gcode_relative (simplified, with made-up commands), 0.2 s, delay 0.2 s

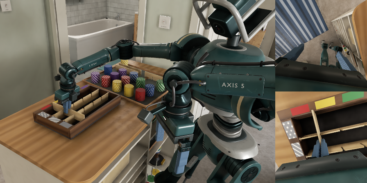R 609 -313 57, 10 -11 -99, -74 -67 0, 3. L 370 259 252, 0 0 -100, 0 -100 0, 110. Base. Camera 609 661 659, -30 -84 -46, -95 31 6

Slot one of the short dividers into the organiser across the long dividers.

T1 G91 G1 X0.0 Y0.0 Z-5.4 A0.0 B0.0 C0.0 S0.5
